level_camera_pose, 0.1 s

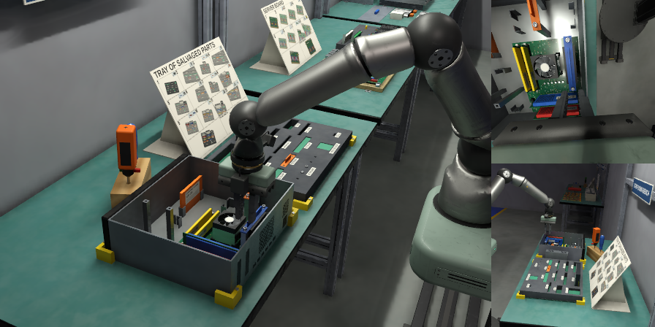R 21 666 972, 0 100 0, 90 0 -44, 20. Base. Camera 800, 2 49 87, 100 -3 0
R505667493500600500590500456020 B500500500

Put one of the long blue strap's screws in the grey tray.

R505668493500600500590500456020
